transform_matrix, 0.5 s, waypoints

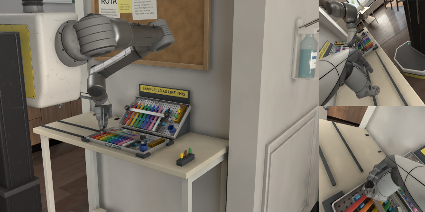R 451 139 50, 0 0 -100, 86 51 0, 19, tips 15 30 134, 26 65 136, 7 64 136, -11 43 71. L 408 410 116, 0 0 -100, -2 100 0, 26, tips 14 -21 134, 16 -80 136, 7 -47 81, -11 -43 71. Camera -645 -1021 545, 77 59 -25, 60 -80 -1
right matrix: -0.508 0.862 -0.001 0.451 0.862 0.508 -0.004 0.139 -0.003 -0.003 -1.000 0.050; gripper: 0.019; thumb: 0.015 0.030 0.134; index: 0.026 0.065 0.136; middle: 0.007 0.064 0.136; ring: -0.011 0.043 0.071
left matrix: -1.000 -0.020 -0.002 0.408 -0.020 1.000 -0.001 0.410 0.002 -0.001 -1.000 0.116; gripper: 0.026; thumb: 0.014 -0.021 0.134; index: 0.016 -0.080 0.136; middle: 0.007 -0.047 0.081; ring: -0.011 -0.043 0.071

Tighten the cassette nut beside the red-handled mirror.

right matrix: -0.307 0.952 -0.004 0.450 0.952 0.307 -0.005 0.140 -0.003 -0.005 -1.000 0.050; gripper: 0.000; thumb: 0.019 0.063 0.122; index: 0.022 0.047 0.129; middle: 0.006 0.049 0.128; ring: -0.011 0.043 0.065
left matrix: -1.000 -0.020 -0.002 0.408 -0.020 1.000 0.000 0.410 0.002 0.000 -1.000 0.116; index: 0.016 -0.080 0.135; ring: -0.011 -0.044 0.072
